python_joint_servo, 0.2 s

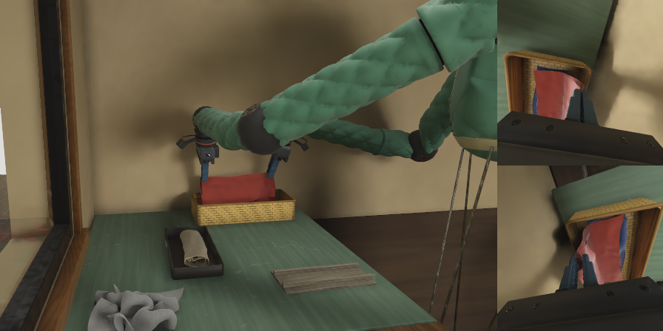R joints 25 40 -33 108 33 -90 -2, 764 -303 137, 34 -4 -94, -58 78 -25, 11. L joints 60 4 -67 58 55 -76 -94, 946 -156 134, 16 -20 -97, 59 -76 25, 2. Torso joints 824. Base. Camera 141 1219 467, 41 -89 -18, -91 -42 1
right.servo_j([0.437, 0.692, -0.580, 1.887, 0.574, -1.565, -0.035])
right.gripper.move(0.011)
left.servo_j([1.055, 0.063, -1.162, 1.020, 0.957, -1.320, -1.638])
left.gripper.move(0.002)
torso.move(0.824)
base.move(0.000, 0.000, 0.000)

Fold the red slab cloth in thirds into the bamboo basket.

right.servo_j([0.438, 0.692, -0.586, 1.880, 0.561, -1.560, -0.037])
right.gripper.move(0.008)
left.servo_j([1.055, 0.055, -1.162, 1.006, 0.954, -1.311, -1.643])
left.gripper.move(0.004)
